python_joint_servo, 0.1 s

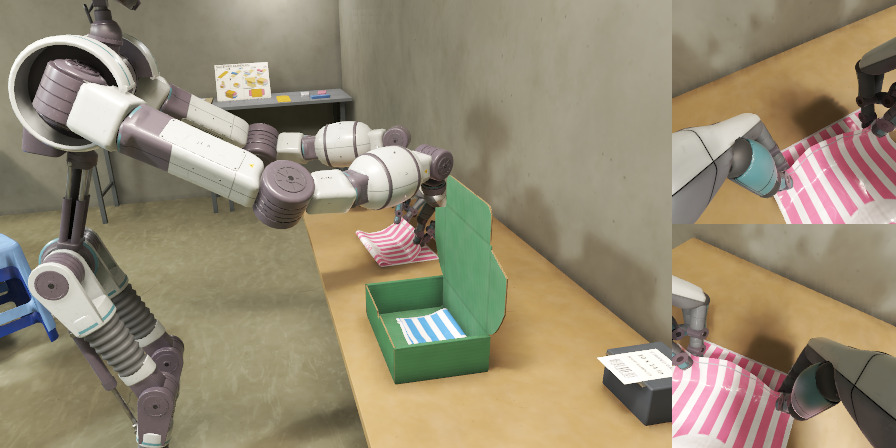R joints 76 15 -55 55 56 -80 35, 840 -42 49, -50 19 -85, 86 2 -50, 0, tips 21 50 154, 25 67 156, 9 55 81. L joints 69 19 -42 60 49 -85 29, 832 139 45, -49 -20 -85, -87 0 50, 0, tips 21 -47 154, 25 -64 155, 9 -55 81. Torso joints 521. Base. Camera 406 -1452 666, 13 93 -36, 99 -15 -5
right.servo_j([1.318, 0.261, -0.964, 0.963, 0.973, -1.400, 0.615])
right.gripper.move(0.000)
right.move_thumb(0.021, 0.050, 0.154)
right.move_index(0.025, 0.067, 0.156)
right.move_middle(0.009, 0.055, 0.081)
left.servo_j([1.203, 0.339, -0.728, 1.043, 0.847, -1.482, 0.499])
left.gripper.move(0.000)
left.move_thumb(0.021, -0.047, 0.154)
left.move_index(0.025, -0.064, 0.155)
left.move_middle(0.009, -0.055, 0.081)
torso.move(0.521)
base.move(0.000, 0.000, 0.000)

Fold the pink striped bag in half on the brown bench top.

right.servo_j([1.316, 0.263, -0.966, 0.967, 0.968, -1.396, 0.619])
right.move_thumb(0.022, 0.056, 0.152)
right.move_index(0.026, 0.061, 0.154)
right.move_middle(0.009, 0.055, 0.082)
left.servo_j([1.202, 0.340, -0.731, 1.046, 0.840, -1.482, 0.510])
left.move_thumb(0.022, -0.057, 0.152)
left.move_index(0.027, -0.055, 0.153)
left.move_middle(0.009, -0.055, 0.082)
